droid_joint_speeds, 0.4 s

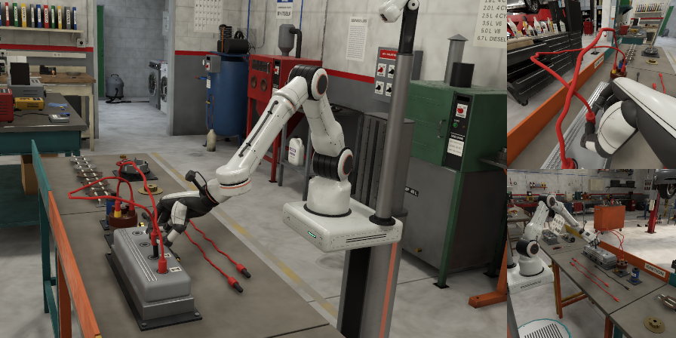R joints -28 31 100 -82 60 148, 736 155 1029, 57 10 -82, 18 -98 0, 8, tips 25 43 154, 26 80 156, 9 64 89, -14 61 79, -31 59 72. Torso joints 595. Base. Camera 1099 1469 1622, -43 -86 -26, -90 43 6

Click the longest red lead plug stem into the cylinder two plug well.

[0.02, 0.04, -0.12, 0.16, 0.06, -0.27, 1.00, 0.001, 0.005, -0.003, 0.002, -0.005, -0.005, 0.000, 0.000, 0.000, 0.000, 0.000, 0.000, 0.000, 0.000, 0.000, 0.000, 0.000, 0.000, 0.000]
